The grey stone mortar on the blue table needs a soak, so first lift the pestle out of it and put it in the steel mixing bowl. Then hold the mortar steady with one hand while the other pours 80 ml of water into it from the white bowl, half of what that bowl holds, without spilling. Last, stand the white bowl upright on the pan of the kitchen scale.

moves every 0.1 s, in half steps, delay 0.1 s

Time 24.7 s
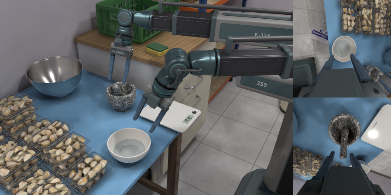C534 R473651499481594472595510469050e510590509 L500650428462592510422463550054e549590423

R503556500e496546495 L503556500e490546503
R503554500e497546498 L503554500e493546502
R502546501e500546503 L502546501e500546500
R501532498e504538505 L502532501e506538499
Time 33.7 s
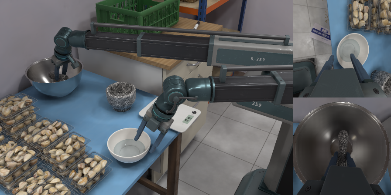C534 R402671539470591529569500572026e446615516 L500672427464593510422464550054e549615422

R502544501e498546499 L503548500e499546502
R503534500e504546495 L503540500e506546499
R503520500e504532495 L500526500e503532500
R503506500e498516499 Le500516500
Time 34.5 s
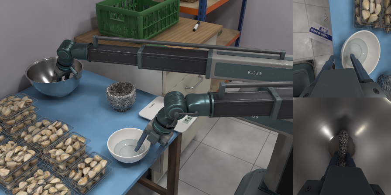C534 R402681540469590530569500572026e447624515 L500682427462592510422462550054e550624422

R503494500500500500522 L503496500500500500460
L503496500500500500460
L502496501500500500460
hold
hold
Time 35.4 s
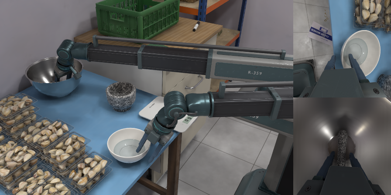C534 R402681539469590530569500572048e447624515 L500682427462592510422463550036e550624422

hold
hold
hold
hold
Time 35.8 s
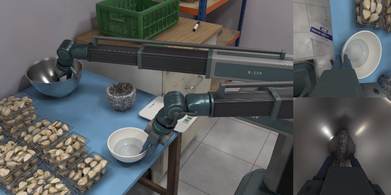C534 R402681539469590530569499572048e447624515 L500682427463592510422463550012e549624422

R502494501
hold
hold
hold
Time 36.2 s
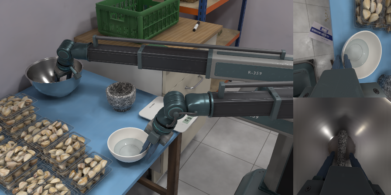C534 R402681540469590530569500572048e447624516 L500682427463592510422463550012e549624422

hold
hold
R503488500 L500488500
R503476500e498482499 L500476500e501482498
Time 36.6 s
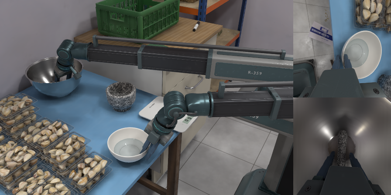C534 R402681540469590530569500572048e447624516 L500682427463592510422463550012e549624422

R503460500e498468499 L502460501e503468500
R503446500e500458497 L503446500e507458498
R502436501e504454495 L503434500502500504500e514454498
R502434501e504452495 L503430500e515452496
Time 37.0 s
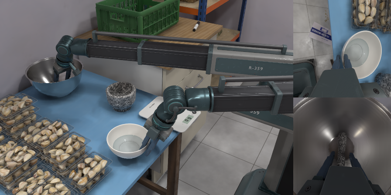C534 R402674540469590530569499572048e447616515 L500675427463592510422463550012e550616422

R503434500e502454497 L504434501e511454498
R503438500e501454498 L502436501e504454501
R500438500e498454499 L502438501e502454501
R502438501e497454500 L502436501e503454500
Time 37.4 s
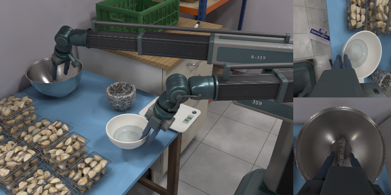C534 R402664540468589531569499572048e448606515 L500664427461591510423461550012e551606422

R503438500e500454500 L503436500e503454500
R503440500e499454502 L503438500e502454501
R503448500e495454504 L503446500e496454502
R502462501e494466505 L502460501e493466502
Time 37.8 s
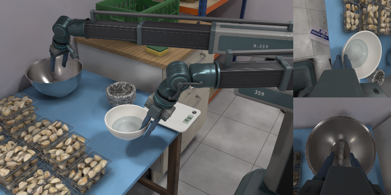C534 R402655539468590531569499572048e448598515 L500656427461591510423461550012e551598422

L502480501502500501500
hold
L503496500
hold
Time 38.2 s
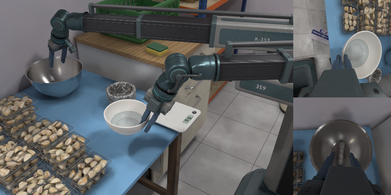C534 R402651540469590530569500572048e447594516 L500652427462592510422462550012e550594422

hold
R515494496500500500490
R529494494
R550496490498502499500
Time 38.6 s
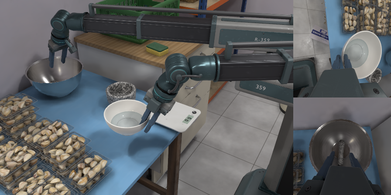C534 R403651539469590530569499572048e448594515 L500652427462592510422462550012e550594422

R567496487497502498500 L502492501
R582498483495502496500 L491492508500502503500
R590498482495502496500 L480494517500506503500
R590500482495504496500 L460494530500514503500
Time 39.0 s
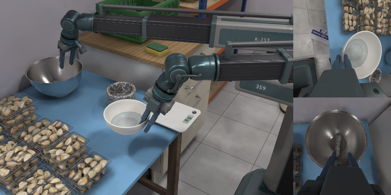C534 R417651536472592528570500571038e463594513 L499651428462592510423462551012e548594423

R593500482495504496500 L444494543502520504500
R591500481496504495500 L432492554501522506500
R593500482 L428490564502524507500
R591498481495502496500 L429488569502528507500
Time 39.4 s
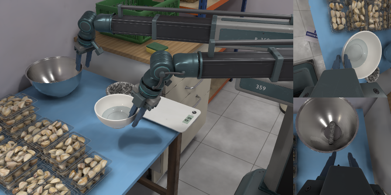C534 R436653532475593526572500569038e480594509 L486651438463591515431461561012e534594429

R591498481495502496500 L432486572503528510500
R591498481495504496500 L436484577502530511500
R591500481496504495500 L439484579503530512500
R593500479496504495500 L443484584503530512500
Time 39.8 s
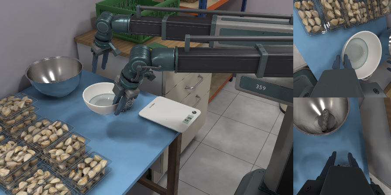C534 R455653528477594524573500568038e496594507 L472650453462589524448458574012e520594438

R591500481495502496500 L447482585504530515500
R591498481495502496500 L455480588503532517500
R589498481495504496500 L462478591503532520500
R577498483 L468476593503532520500
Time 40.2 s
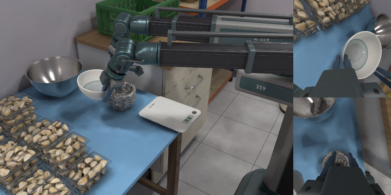C534 R473654524481596522575500567038e513594504 L461648471460586533470454583012e511594449

R563498485497502498500 L474476595502532521500
R546496489 L481474593502530521500
R532496494 L489474592502530521500
R517496497 L499474576502526521500
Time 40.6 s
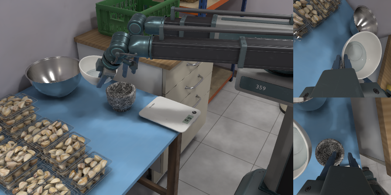C534 R485655521482596520576500565038e522594502 L455644491457580543496451587012e508594461

L502478564501520518500
L504482545500514513500
L505486531501510508500
L505488514
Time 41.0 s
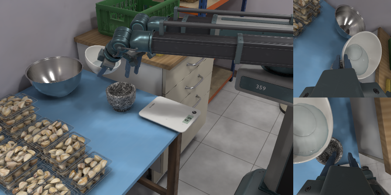C534 R486655521482596520576500565038e522594502 L455641503455575548514453587012e509594468

L505490504504500501500
hold
hold
hold
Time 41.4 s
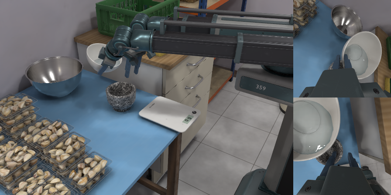C534 R486655521482596520576500565038e522594502 L456641504455575549515452587012e509594469

L501492498503500500500
R504494501
L503492500
hold
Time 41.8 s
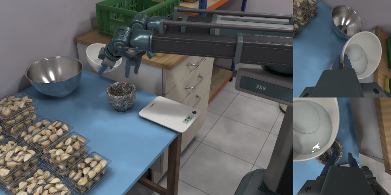C534 R486655521482596520576500565038e523594502 L455641504455575549515452587012e509594468

hold
hold
hold
hold
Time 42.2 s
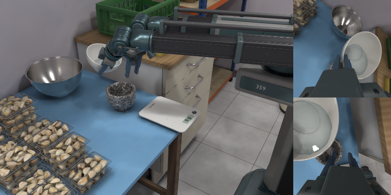C534 R486655521482596520576500565038e523594502 L456641504455575549515452587012e509594469

hold
hold
hold
hold
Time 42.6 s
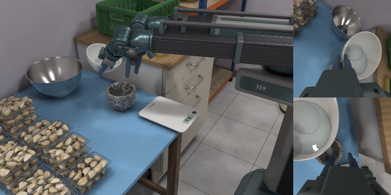C534 R486655521482596520576500565038e523594502 L456641504455575549515452587012e509594469

hold
R503498500 L503496500
R503510500e494516501 L503508500e497516500
R503528500e494532501 L503526500e497532500
